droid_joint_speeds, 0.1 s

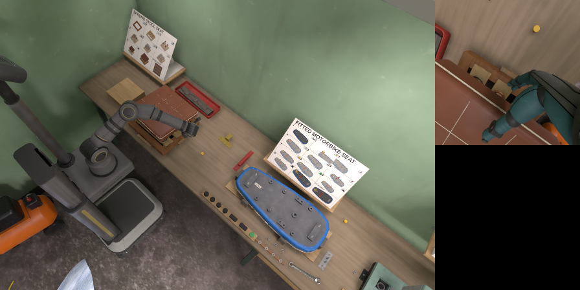R joints 0 56 -52 80 69 90 41, 514 -134 160, 25 90 -35, -7 -34 -94, 81, tips 13 -10 103, 18 89 104, 4 90 105. Torso joints 554. Base. Camera -79 -826 1515, 41 29 -86, 67 -74 7

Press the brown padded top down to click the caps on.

[-0.56, -0.33, -0.43, -0.01, -0.49, -0.27, 0.34, 0.00, 0.000, 0.000, 0.000, 0.000, 0.000, 0.000, 0.000, 0.000, 0.000, 0.000, 0.000, 0.000, 0.00]
